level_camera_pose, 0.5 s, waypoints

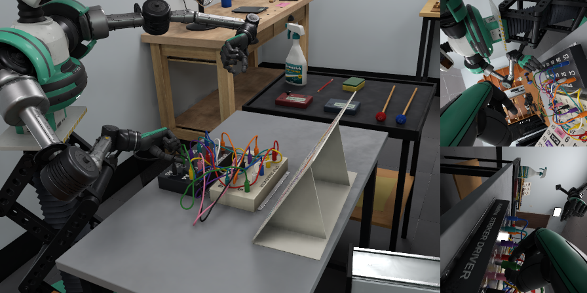R -166 673 1243, 79 54 -29, 44 -17 88, 2, tips 14 35 124, 16 59 125, 7 45 63, -10 43 56, -22 42 51. L 26 476 1451, 24 43 -87, 96 1 27, 8, tips 15 -30 124, 15 -63 125, 6 -43 74, -10 -40 66, -22 -39 59. Base. Camera 1550, -3 46 89, 100 7 0
R458668561579554471544483588002t500500500i500500500m500500500r500500500l500500500 L506619613524543413596501527008t500500500i500500500m500500500r500500500l500500500 B500500500

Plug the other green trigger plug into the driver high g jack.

R458668561579554471544483588007t500497500i499503500m500499506r500498506l501498506 L506619613524543413596501527009i500500501r500500499l501499499
